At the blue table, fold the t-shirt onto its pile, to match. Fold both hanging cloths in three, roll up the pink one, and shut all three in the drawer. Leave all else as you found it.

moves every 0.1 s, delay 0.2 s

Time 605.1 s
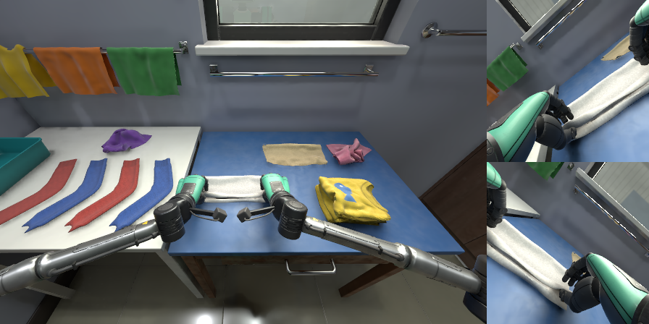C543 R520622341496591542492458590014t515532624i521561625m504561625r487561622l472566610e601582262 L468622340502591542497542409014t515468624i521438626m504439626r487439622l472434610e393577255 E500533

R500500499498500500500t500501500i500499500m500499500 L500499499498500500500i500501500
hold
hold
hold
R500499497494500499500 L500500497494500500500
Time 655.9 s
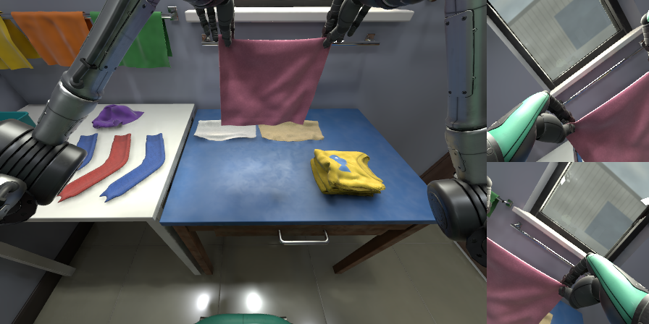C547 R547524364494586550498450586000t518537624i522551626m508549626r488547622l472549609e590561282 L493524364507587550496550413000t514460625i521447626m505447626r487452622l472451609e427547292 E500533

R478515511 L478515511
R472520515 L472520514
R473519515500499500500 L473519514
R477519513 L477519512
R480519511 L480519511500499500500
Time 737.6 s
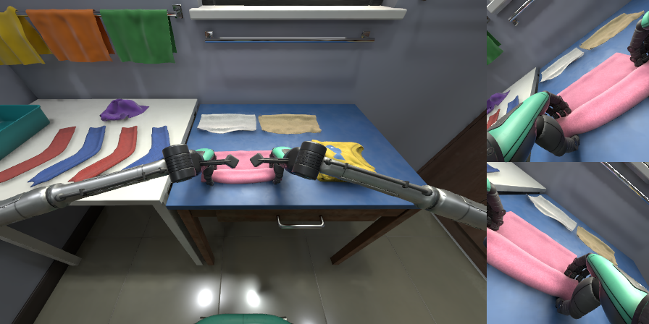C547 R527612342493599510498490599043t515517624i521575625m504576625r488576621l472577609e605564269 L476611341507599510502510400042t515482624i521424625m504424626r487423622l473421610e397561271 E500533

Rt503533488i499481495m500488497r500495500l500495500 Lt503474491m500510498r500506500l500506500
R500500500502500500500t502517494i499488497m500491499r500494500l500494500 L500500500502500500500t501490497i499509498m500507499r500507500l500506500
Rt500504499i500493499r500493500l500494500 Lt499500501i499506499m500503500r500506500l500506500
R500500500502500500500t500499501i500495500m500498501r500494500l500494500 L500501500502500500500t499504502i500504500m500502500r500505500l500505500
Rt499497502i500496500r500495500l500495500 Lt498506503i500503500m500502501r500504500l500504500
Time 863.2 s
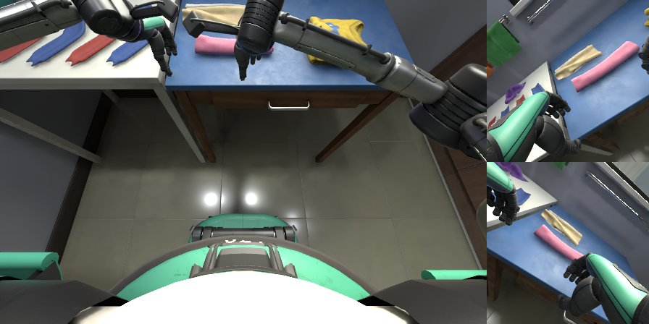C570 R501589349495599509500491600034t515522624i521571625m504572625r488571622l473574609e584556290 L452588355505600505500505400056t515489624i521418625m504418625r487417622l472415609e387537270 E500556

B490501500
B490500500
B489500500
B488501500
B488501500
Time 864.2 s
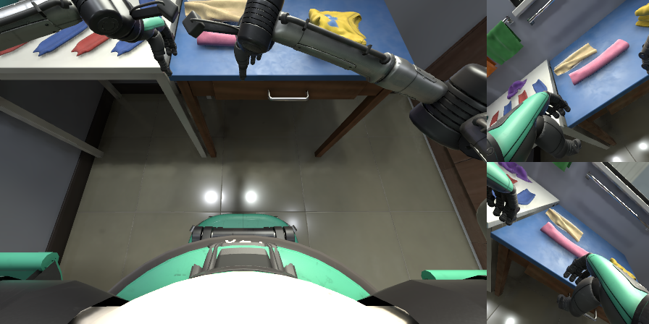C570 R501589349495599509500491600034t515522624i521571625m504572625r488571622l473574609e584556290 L452588355505600505500505400056t515489624i521418625m504418625r487417622l472415609e387537270 E500556

B489500500
B490501500
B490501500
B491501500
B491500500
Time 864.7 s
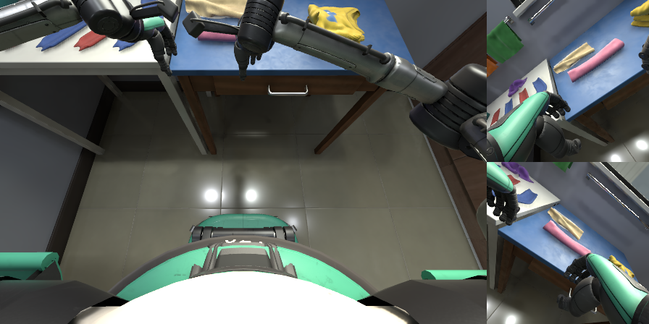C570 R501589349495599509500491600034t515522624i521571625m504572625r488571622l473574609e583556290 L452588355505600505500505400056t515489624i521418625m504418625r487417622l472415609e387537269 E500556

B492500500
B493500500
B494501501
B494501501
B495500500
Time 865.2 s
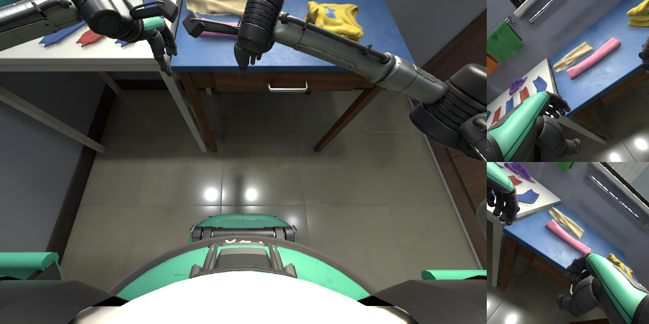C569 R501589349495599509500491600034t515522624i521571625m504572625r488571622l473574609e583556290 L452588355505600505500505400056t515489624i521418625m504418625r487417622l472415609e387537270 E500556

B496500499
hold
B498500500
hold
hold
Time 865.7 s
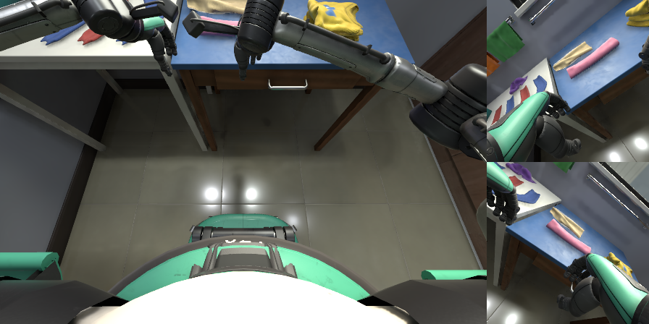C569 R501589349495599509500491600034t515522624i521571625m504572625r488571622l473574609e583556290 L452588355505600505500505400056t515489624i521418625m504418625r487417622l472415609e387537270 E500556

hold
hold
hold
hold
hold
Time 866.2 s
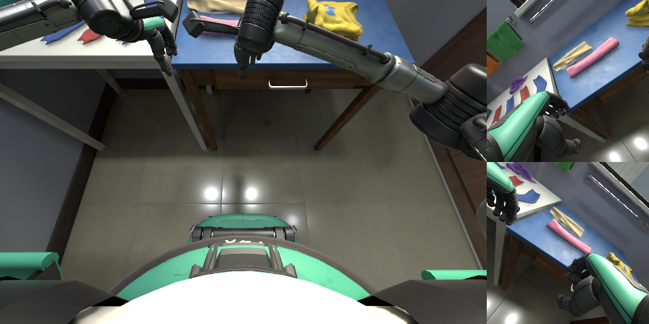C570 R501589349495599509500491600034t515522624i521571625m504572625r488571622l473574609e584556290 L452588355505600505500505400056t515489624i521418625m504418625r487417622l472415609e387537270 E500556

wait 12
R502500500501500500500r500499500
R513504499505500500500t500502500i500499500l500499500
R525508498509500500500t501509499i500496500m500498500
R532511498511500499500t500502500i500499500m500499500
R531511499512500499500t500508498i500496499m500497499
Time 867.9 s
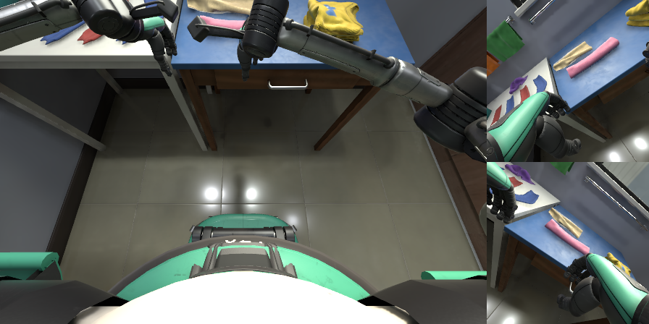C570 R505590349495599513500487599033t515523624i521571625m504571625r488570622l473573609e586556289 L452588355505600505500505400056t515489624i521418625m504418625r487417622l472415609e387537270 E500556

R529513499512501500500t499496500i500501500m500499500
R527513500512501500500t500496501m500500501e525502479
R526513500511500499500m500501501e522501481
R524513500511500499500e519502481
R521515500511500500500e515504482
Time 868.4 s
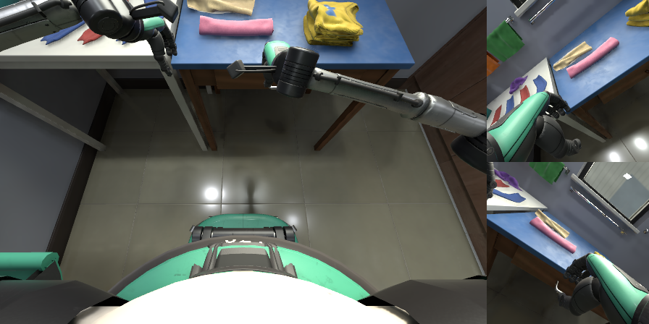C569 R519596350496594533501467594030t515525624i521569625m504570625r488570622l473573609e600559278 L452588355505600505500505400056t515489624i521418625m504418625r487417622l472415609e387537270 E500556

R518514501511500500500
R517515501510500499500
R516515502510501499500
R515516504510501499500
R514517506510501500500
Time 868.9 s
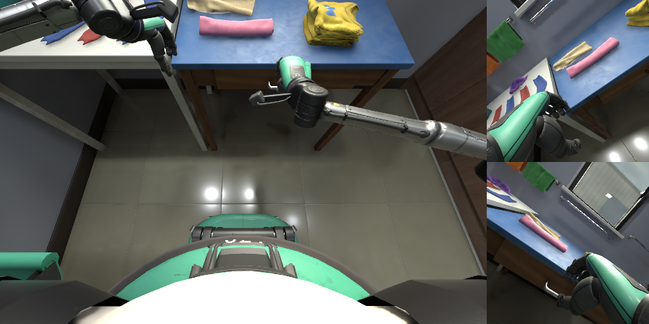C569 R529603351497587550500450587031t515524625i521569625m504570626r488570622l473573609e608560270 L452588355505600505500505400056t515489624i521418625m504418625r487417622l472415609e387537270 E500556

R514517508509501500500
R513517508509500499500
R511517509509500499500
R510519510509501499500
R509519512509501500500
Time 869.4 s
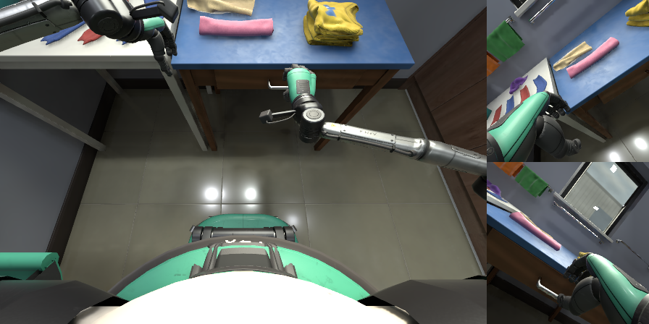C569 R536611355498577564500436577031t515524625i521569625m504570626r488570622l473573609e609564265 L452588355505600505500505400056t515489624i521418625m504418625r487417622l472415609e387537270 E500556

R508519512509501499500e491510503
R507520513509501499500e488510505
R504518513508501499500
R502512508505500500500
R501504503
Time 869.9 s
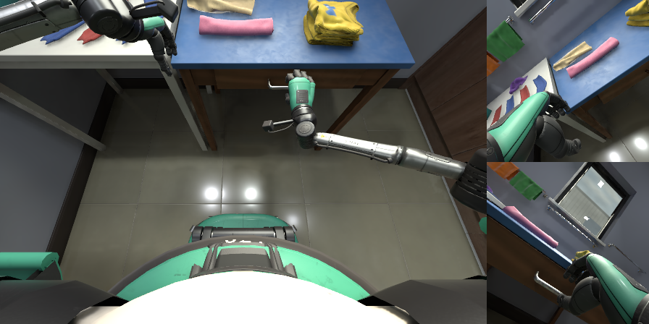C570 R541621362500566575500425566031t515524625i521569625m504570626r488570622l473573609e605570265 L452588355505600505500505400056t515489624i521418625m504418625r487417622l472415609e387537270 E500556

hold
hold
R500505505
R500511511
R500513513
R500511512
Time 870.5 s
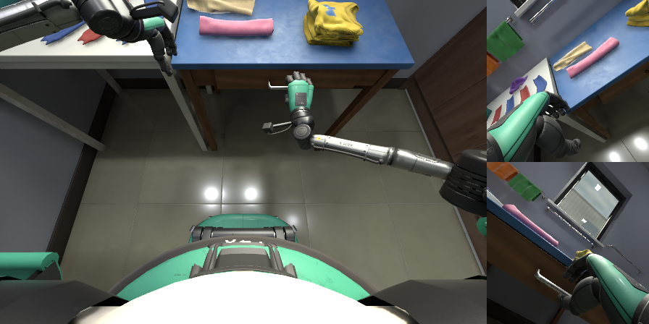C570 R541623363500564577500423564031t515524625i521569625m504570626r488570622l473573609e602572266 L452588355505600505500505400056t515489624i521418625m504418625r487417622l472415609e387537270 E500556

R500509510
R500507508
R500506507
R500505507
R500505505
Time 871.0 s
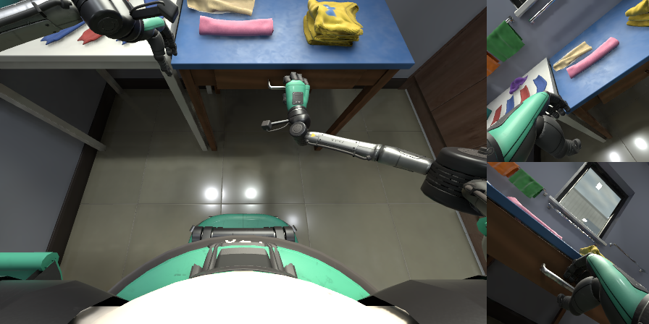C570 R541629369500564577500423564031t515524625i521569625m504570626r488570622l473573609e597575269 L452588355505600505500505400056t515489624i521418625m504418625r487417622l472415609e387537270 E500556

R500503504
hold
hold
hold
Rt500504500i500498500m500497500r500497500l500498500
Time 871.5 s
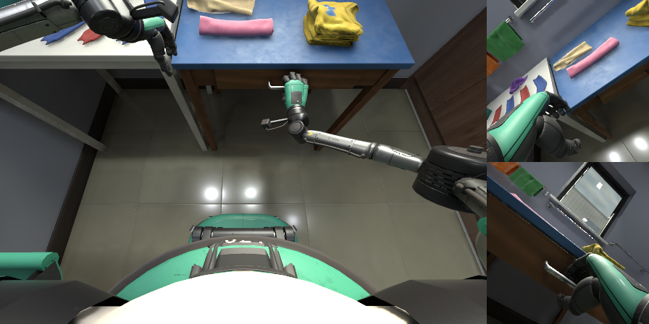C570 R541631372500564577500423564031t515524625i521569625m504570626r488570622l473573609e594576270 L452588355505600505500505400056t515489624i521418625m504418625r487417622l472415609e387537270 E500556

Rt500506500i500496500m500494500r500495500l500496500
Ri500496500r500495500l500496500
Rt500505500i500496500m500494500r500495500l500495500
Rt500504500i500496500m500494500r500495500l500495500
Rt500504500i500495500m500494500r500495500l500495500
Rt499505500i500495500m500494500r500495500l500494500
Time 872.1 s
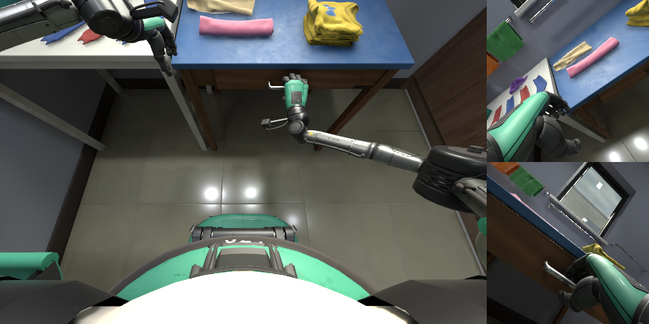C570 R541631372500564577500423564018t516531625i521565625m504563626r488564622l473567609e594575270 L452588355505600505500505400056t515489624i521418625m504418625r487417622l472415609e387537270 E500556

Rt499505500i500495500m500494500r500495500l500494500
Rt500505500i500495500m500494500r500495500l500494500
Rt500505500i500495500m500495500r500495500l500500499
Rt500505500i500495500r500495500
Rt500505500i500495500r500499500
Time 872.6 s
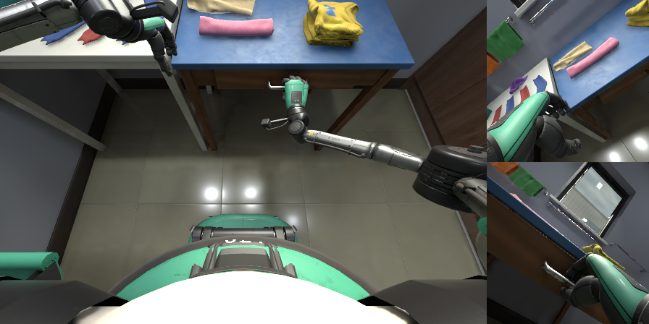C570 R541631372500564577500423564004t515537625i521558625m504554626r488557622l472561610e594575270 L452588355505600505500505400056t515489624i521418625m504418625r487417622l472415609e387537270 E500556

Rt500505498i500498499m500498499r500498499
Rt502515493i499491496m501495497r501496498
Rt504527485i499484492m501492495r501495498l500499500
Rt505532481i498481490m501490494r501494497l500498500
Rt504530483i498482491
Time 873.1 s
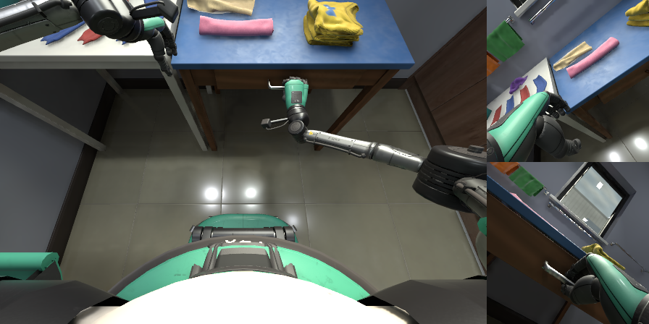C570 R541631372500564577500423564000t515544623i521554625m504550625r488554622l472562609e594575270 L452588355505600505500505400056t515489624i521418625m504418625r487417622l472415609e387537270 E500556

Rm500492496l501497499
Rl501496499
Rt505530483i500483492r500497499l501497500
Rl501498500
Rl501497499
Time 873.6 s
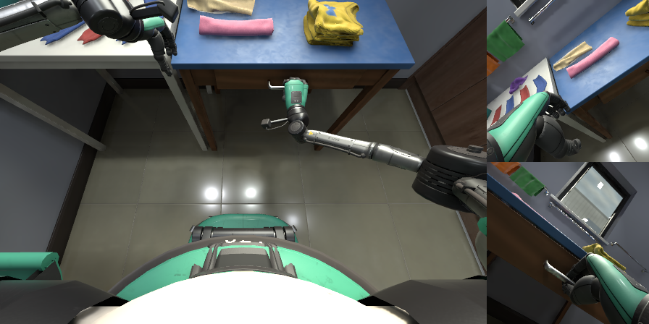C570 R541631372500564577499423564000t514546622i519553625m503547624r488553621l472562609e594575270 L452588355505600505500505400056t515489624i521418625m504418625r487417622l472415609e387537269 E500556

Ri493485493r501497499l501496499
R498497498t503529483
Ri492485493l501497500
hold
R498497497
R498497494t503529483i493483492l501496499
R498497490
R499497488
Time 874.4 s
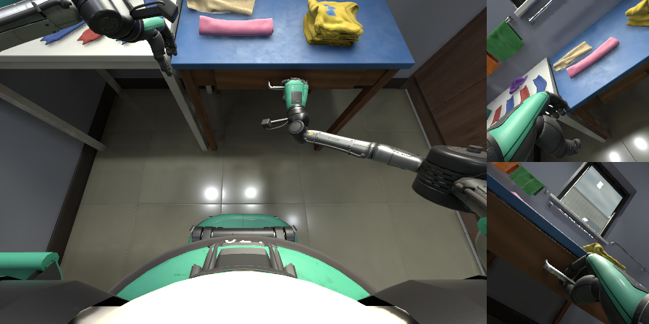C570 R541632372500564576500424564000t516547622i526552624m503545623r488552621l473562610e594576269 L452588355505600505500505400056t515489624i521418625m504418625r487417622l472415609e387537269 E500556

R499496487m502494496l502496499
R499496486i498482491
R499496486
R499496486t504528483m499494497r500498499e506498497
R498496487
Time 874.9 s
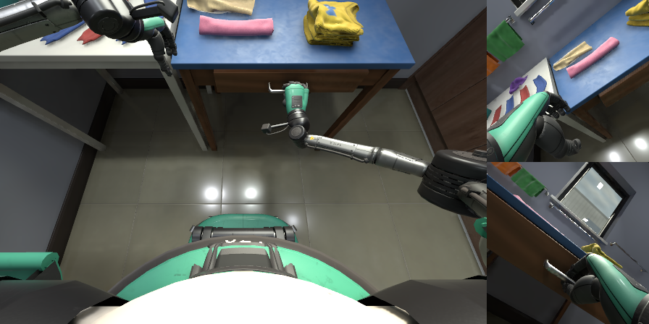C570 R541632367500565576499424565000t516548622i522554625m506547623r488552621l473562610e596576267 L452588355505600505500505400056t515489624i521418625m504418625r487417622l472415609e387537269 E500556

R498496489
R499496492
Ri496483492
Rt505528484
R499496497
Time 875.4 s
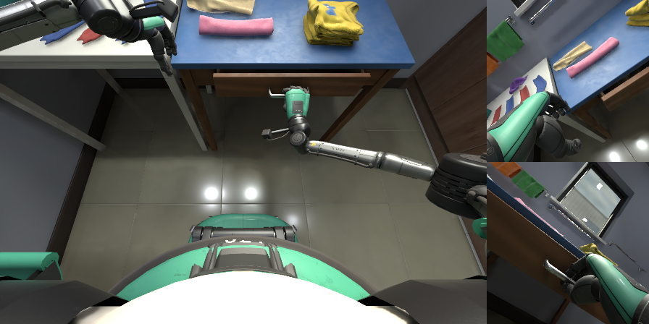C570 R541632363500565576500424565000t515548622i523553625m504546623r488552621l473562609e599575265 L452588355505600505500505400056t515489624i521418625m504418625r487417622l472415609e387537269 E500556

Rt506528483
hold
R499496494m501494496
R499496490
R499496487r500499500
R498496486m499494497
R498496484i496481491
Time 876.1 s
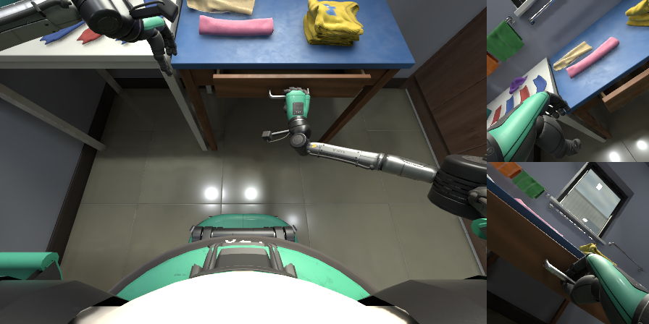C570 R541632361500565576499424565000t516548622i523553625m506546623r488552621l473562609e599575265 L452588355505600505500505400056t515489624i521418625m504418625r487417622l472415609e387537269 E500556

R498496483r500497499
R498496482t505529483
R498496481
R499496480t506529483l502496498
R499496479e506498495
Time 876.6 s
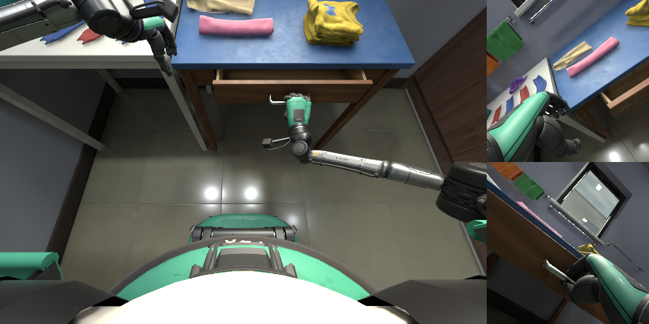C570 R541632354500565576500424565000t516548622i523554625m506546623r487552622l473562609e602575261 L452588355505600505500505400056t515489624i521418625m504418625r487417622l472415609e387537269 E500556

R498496479
R498496479l501498499
R498497478
R498496478
R499497478
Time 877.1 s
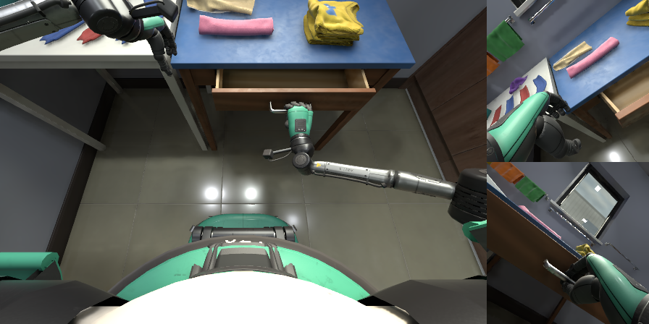C570 R541632346500565576499424565000t516548622i523554625m506546623r487552622l474562609e605574258 L452588355505600505500505400056t515489624i521418625m504418625r487417622l472415609e387537269 E500556

R499497478
R499497478
R498497477m499494496
R498497478t507529482
R499497479e503498495
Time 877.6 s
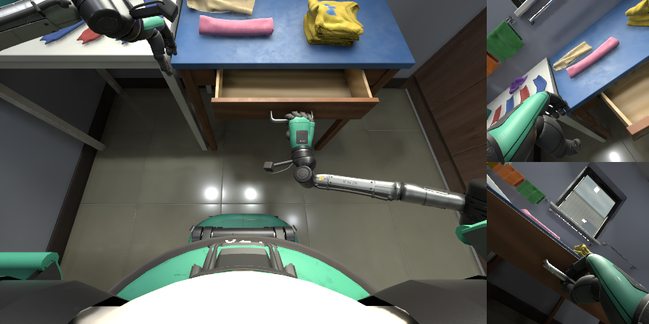C570 R541632335500565576500424565000t517548622i523554625m506546623r487552622l473563609e608574254 L452588355505600505500505400056t515489624i521418625m504418625r487417622l472415609e387537269 E500556

R499497480
R499497481
R499497481
R499497482
R499497483
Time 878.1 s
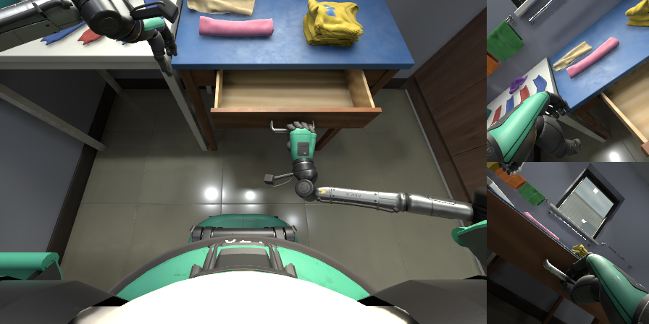C570 R541632326500565576500424565000t516548621i523554625m505546623r487552622l473563609e609574251 L452588355505600505500505400056t515489624i521418625m504418625r487417622l472415609e387537269 E500556

R499497485
R499497486
R499497487t508529482
hold
R499497495
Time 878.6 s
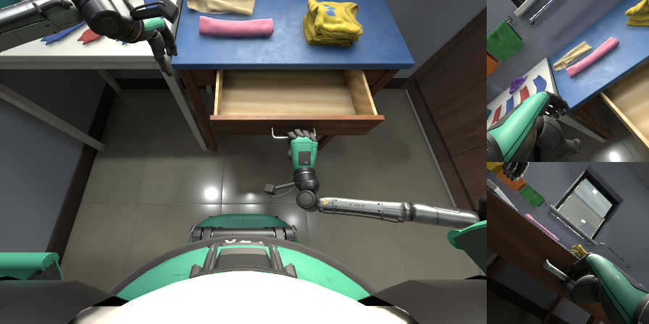C570 R541632319500565576500424565000t516548621i523554625m505546623r487552622l473563609e610574248 L452588355505600505500505400056t515489624i521418625m504418625r487417622l472415609e387537269 E500556

hold
hold
R499497495499501500500
R499497491498501500500
R499497488496500501500
R499497486496500501500t509529482
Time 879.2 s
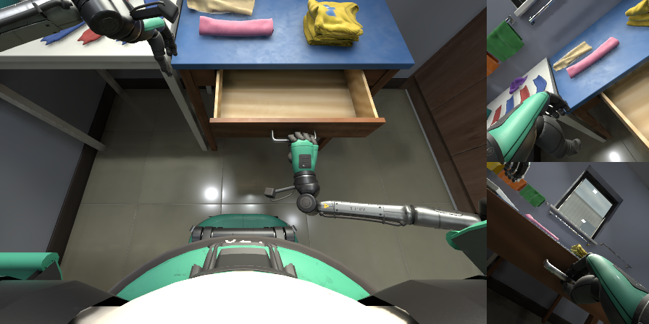C570 R541632317500565576500424565000t516548621i523554625m505546623r487552622l473563609e611574248 L452588355505600505500505400056t515489624i521418625m504418625r487417622l472415609e387537269 E500556

R499497486495500500500
R499496485495501500500
R499496486495501500500
R499496486495501501500
R499497488496500501500m500494497e504495500
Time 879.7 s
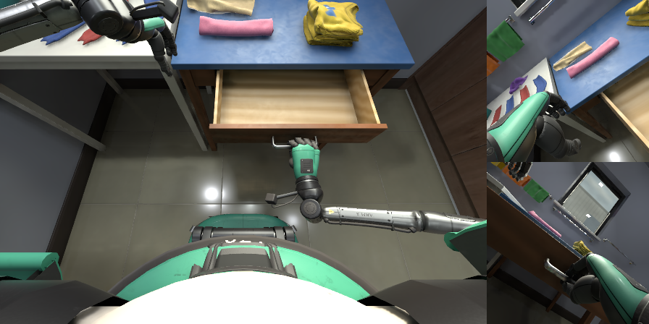C570 R541632311500572570500430572000t516548622i523554625m505546623r487552622l473563609e613572245 L452588355505600505500505400056t515489624i521418625m504418625r487417622l472415609e387537269 E500556

R499497489497500501500r501497499
R499497493
hold
Rr500498499
hold
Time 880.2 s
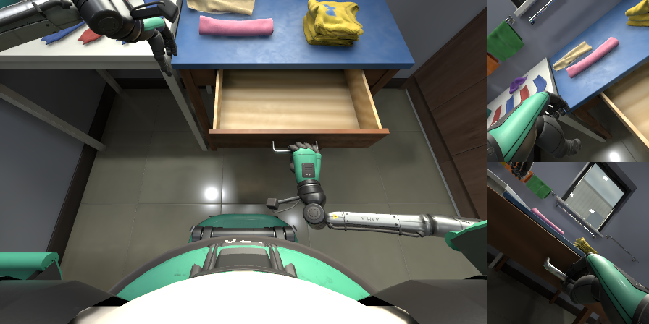C570 R541633307500575566500434575000t517548622i523554625m506546623r488552622l474563608e615570245 L452588355505600505500505400056t515489624i521418625m504418625r487417622l472415609e387537269 E500556

hold
R499497495499500500500
R499496493498500500500t509530481
R499496490498501501500
R499496489498501501500
R499496488497500501500
R499496488497500500500
R499496487497500500500
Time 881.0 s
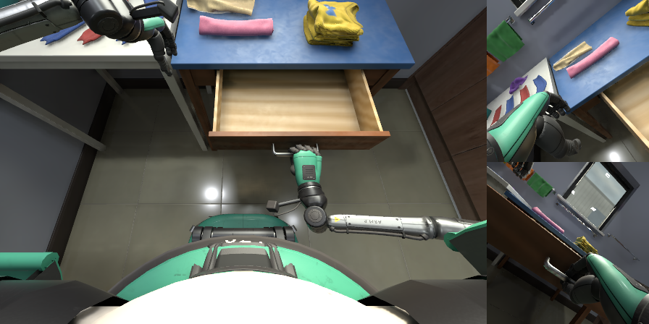C570 R541632305500577564500436577000t517548622i523554625m506546623r488552622l474563608e615570244 L452588355505600505500505400056t515489624i521418625m504418625r487417622l472415609e387537269 E500556

R499496487497501501500
R499496488497501501500
R499496489497500501500
R499496490497500500500t510530481
R499496491
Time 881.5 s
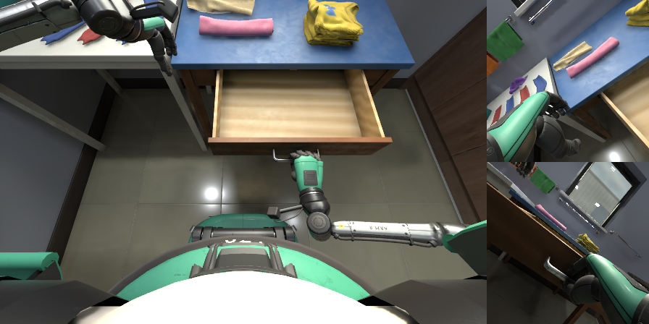C570 R541633299501581559500441581000t517548622i523554625m506546623r488552622l474563608e616569242 L452588355505600505500505400056t515489624i521418625m504418625r487417622l472415609e387537269 E500556

hold
R498496496500500501500
hold
hold
Rt505516492i498490496m499496498r500499500l500499500
Rt499500500i500499500m500499500r500500501l500500501
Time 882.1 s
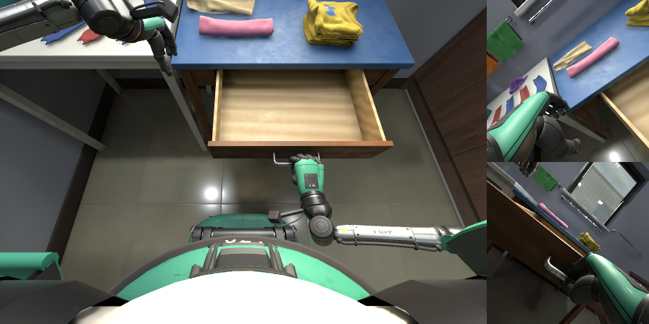C570 R541633296501583556499444583000t517548622i523554625m506546623r488552622l474563608e617568241 L452588355505600505500505400056t515489624i521418625m504418625r487417622l472415609e387537269 E500556

R499496498t500499500i500501500m500501500r500501500l500501500
Rt500499500i500501500m500502500r500502499l500502500
Rt500499500i500501500m501503500r500503500l500503499
R499497499t500498500i500502499m501503500r500503500l500503500
Rt499489501i500508499m501509500r500512501l499508500
Rt498481502i499512500m500520502r499517501l499512501
Rt497481502i498512500m500515501r500511499l500513500
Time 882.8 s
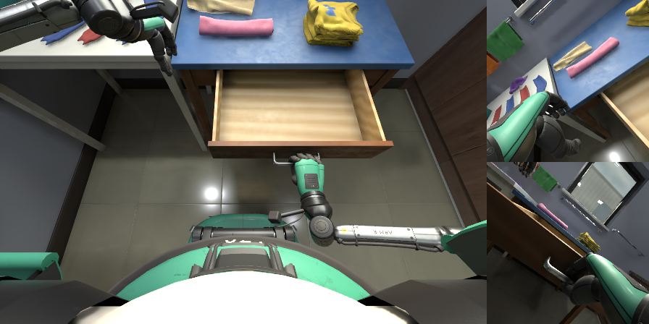C570 R541632296500583556500444583000t518546622i524557626m506548623r488555622l473566608e617568241 L452588355505600505500505400056t515489624i521418625m504418625r487417622l472415609e387537270 E500556

Rt498487501i498507500m498513501r500506499l500507500
Rl500501500
Rt500497500m499505501l500498500
Ri499500500m499505501l500497500
Rm498505501l500496500
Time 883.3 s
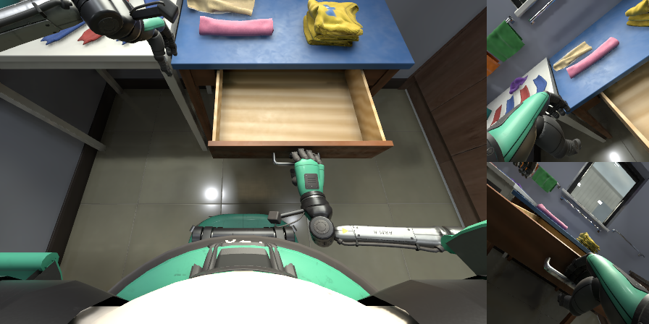C569 R541632296500583556500444583030t515524624i522571625m505567624r487571622l472580609e617568241 L452588355505600505500505400056t515489624i521418625m504418625r487417622l472415609e387537270 E500556

Rm498506501l500496500
hold
Rm499507502
hold
R501497501
R501493499499501500500m500507501
R500489496m500507501
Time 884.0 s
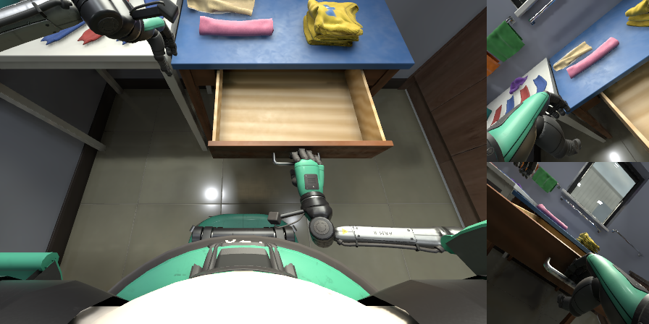C569 R541632296500583556500444583032t515523624i521571625m504569625r487571622l472574609e617568241 L452588355505600505500505400056t515489624i521418625m504418625r487417622l472415609e387537270 E500556

R500485493499500500500
R500487493499499500500
R500493495m500497500
Rm501495499
hold
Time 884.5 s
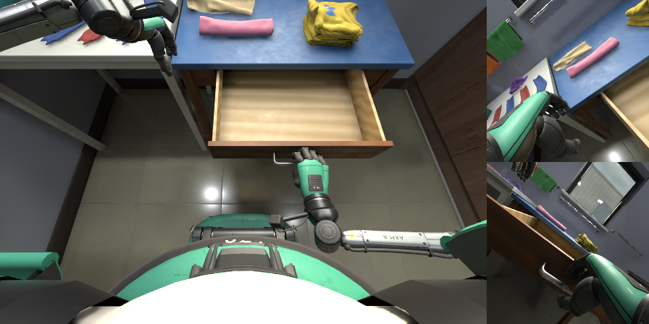C569 R541627293500584555500445584035t515523624i521571625m503576626r487571622l472574609e619565240 L452588355505600505500505400056t515489624i521418625m504418625r487417622l472415609e387537270 E500556

hold
R504492501503500500500t500493500i500506500m500505500r500507500l500506500 Lt500499500r500504500l500505500
R508484501506500500500t500492500i500507500m500507500r500508500l500507500 L501499501t501489499i500505500m500502500
R510481501507500500500 L501499502t500497500i500502500r500502500
R510482502507500500500 L501499502t500494500i500503500m500502500r500501500
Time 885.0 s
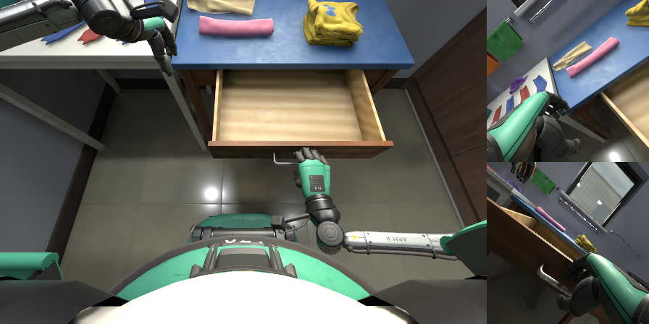C570 R542624293500582557500443582039t515520624i521574625m504574625r487575622l472577609e620565240 L452588355505600505500505400055t515488624i521418625m504418625r488419622l472418609e387537270 E500556

R510482505506500500500 L501500503t501483497i500510499m500506499
R510481506 L502500504t500498500i500501500m500501500
R510482509 L504499507501500500500t499507501m500501501
R510482512501500501500 L505499510502500500500m500499501
R511482516 L507499515503500500500
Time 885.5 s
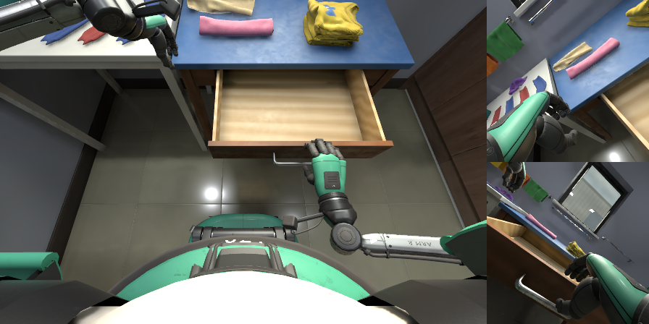C570 R547615295500577564500436577048t515515624i521578625m504578625r487579622l472581609e623558237 L453588357505600505500505400037t516476623i521425625m504422625r488421622l472419609e388537271 E500556

R511482520 L509499519503500500500
R509484524 L510498521503500500500
R506486526500499501500 L509499521503500500500
R502486528499499501500 L508499520
R497484530498499501500 L507499519502500500500
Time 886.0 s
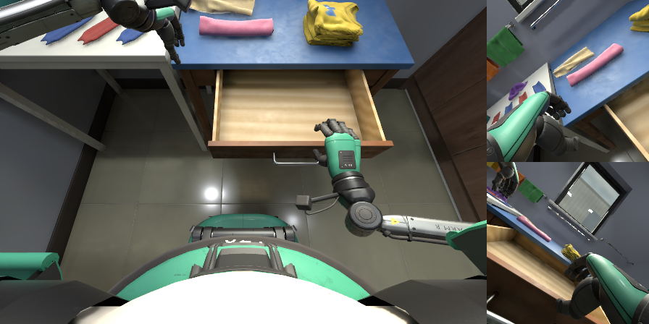C569 R552606305499577564500436577048t515515624i521578625m504578625r487579622l472581609e627549236 L457588366505599509500509400048t514485625i521422625m504422625r488421622l472420609e392538276 E500556

R493483535496500500500 L507499518502500500500
R489483539494500501500e496503521 L507500518502500499500
R486483543493499501500e492505528 L507500519502500499500
R484484546492499501500 L506500519e512499510
R483485548491499501500 L506500519502500500500e513498510
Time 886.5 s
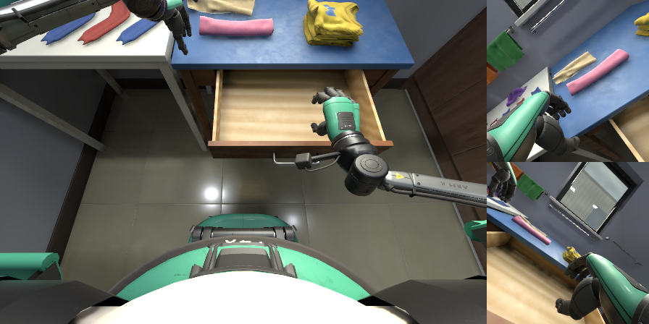C569 R549599323497581559501441581048t515515624i521578625m504578625r487579622l472581609e626548242 L461587376506599512500512401048t514485625i521422625m504422625r488421622l472420609e399540282 E500556

R482486549490500501500 L506499518
R481488549490500501500 L506500517502500499500
R481490548491500501500 L506501517
R483492546492499500500 L505501517
R486495544493500500500 L505500517501500500500
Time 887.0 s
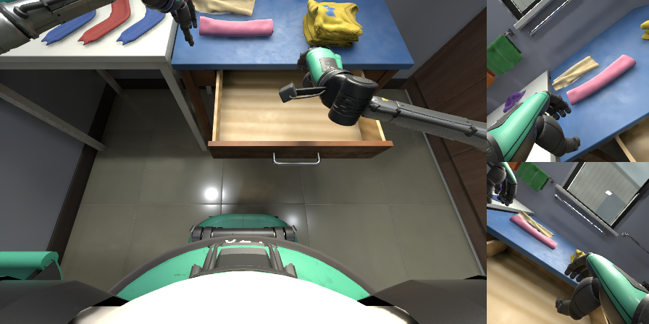C569 R541593345496589546501454589048t515515624i521578625m504578625r487579622l472581609e618552260 L463588384506599514500514401048t514485625i521422625m504422625r488421622l472420609e405540287 E500556

R488497542494500501500 L505499516502500500500
R489499540495500501500e477499527 L505500516
R490500539496500500500e476497526 L505501516502500500500
R490501538496500500500e475497524 L505501516
R490501537496500500500 L505500515502500500500
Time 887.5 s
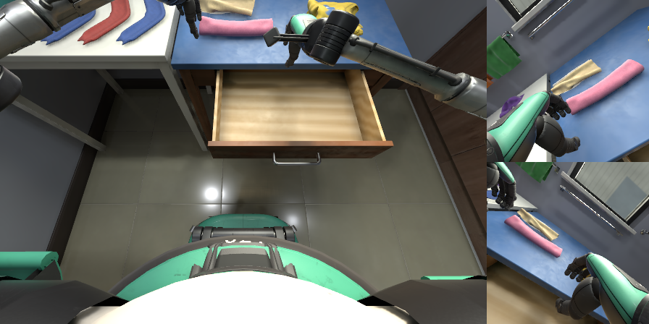C570 R533590368494594534500466594048t515515624i521578625m504578625r487579622l472581609e606553276 L466588394507598516500516401048t514485625i521422625m504422625r488421622l472420609e413540291 E500556

R490501537496500500500 L505500514
R491501537497500500500 L504501514
R491502536497500500500 L504502514501499500500
R492502535497501500500 L504502514502500500500
R492501535497500500500 L504502514
